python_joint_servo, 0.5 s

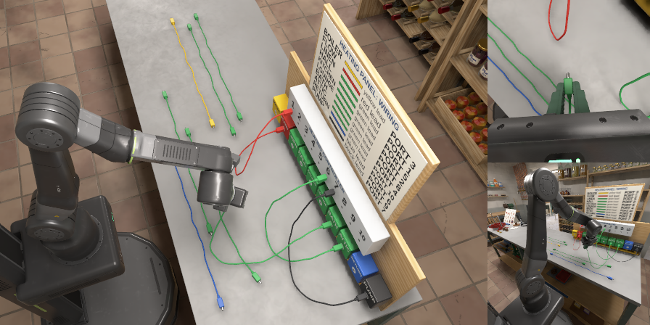R joints 16 27 88 27 59 -80, 527 -106 120, 25 32 -91, 78 -62 0, 13. Torso joints 409. Base. Camera 377 -622 1178, 18 49 -85, 94 -35 0
arm.servo_j([0.279, 0.464, 1.535, 0.463, 1.025, -1.398])
arm.gripper.move(0.013)
torso.move(0.409)
base.move(0.000, 0.000, 0.000)

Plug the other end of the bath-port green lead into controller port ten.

arm.servo_j([0.520, 0.524, 1.362, 0.417, 1.093, -1.246])
arm.gripper.move(0.000)
